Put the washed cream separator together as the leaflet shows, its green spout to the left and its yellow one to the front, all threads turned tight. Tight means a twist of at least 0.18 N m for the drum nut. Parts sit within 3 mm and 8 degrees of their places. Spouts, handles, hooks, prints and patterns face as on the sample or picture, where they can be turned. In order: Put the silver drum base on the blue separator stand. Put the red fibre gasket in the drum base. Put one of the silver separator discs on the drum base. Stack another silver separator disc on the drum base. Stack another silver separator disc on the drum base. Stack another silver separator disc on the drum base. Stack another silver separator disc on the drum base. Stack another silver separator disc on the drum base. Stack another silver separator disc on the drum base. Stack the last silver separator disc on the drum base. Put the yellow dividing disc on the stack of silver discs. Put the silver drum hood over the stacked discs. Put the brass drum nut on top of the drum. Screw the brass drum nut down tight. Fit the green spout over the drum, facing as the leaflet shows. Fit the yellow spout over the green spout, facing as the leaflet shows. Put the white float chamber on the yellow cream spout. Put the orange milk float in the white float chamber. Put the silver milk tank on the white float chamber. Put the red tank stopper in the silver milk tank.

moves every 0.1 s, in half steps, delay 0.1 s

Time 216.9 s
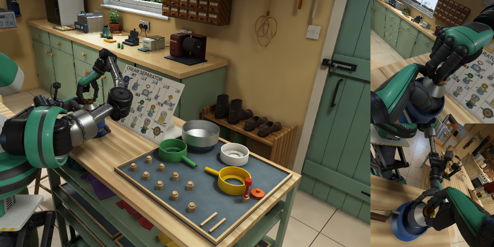C527 R392645585500600500406499467024t515526624i523565625m506564624r490540565l479539558e443622522 L391658584588545512513500401062t516491624i524414625m506413625r489457556l478458551e286672514

R502498498500616500500t503526491i499490497r500500497
R502496498500620500500t504526491i498488496m500489496r500500497l501501498e574494428
R502496500500618500500r500500497l500500498
R502496500502616500500r500500497l500500498
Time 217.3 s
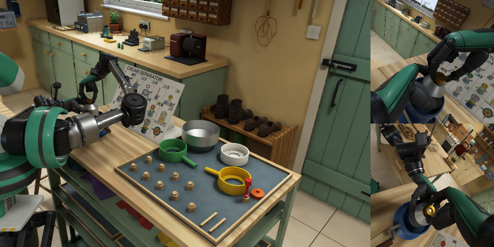C527 R393645585501600499412501547022t514528624i524565625m506564624r490540561l479540555e458621508 L391658584588545512513500401062t516491624i524414625m506413625r489457556l478458551e286672514

R502496500502614500500t504524492i498489497l500500498
R502496502502614500500t503521493i498490497m500490496r500501497l500501498
R502496502502618500500t503520494m500491497l500501498e481470517
R502496502502620498500t502518494i499491497m500492497
